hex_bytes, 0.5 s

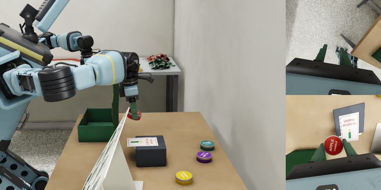R -37 413 1173, 11 99 9, 9 8 -99, 57. L -313 420 1820, 7 100 2, 30 0 -95, 40. Base. Camera 582, 0 28 96, 100 1 0

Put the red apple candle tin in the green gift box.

4435894659B25CC79A914800800800800800800A277FD804800
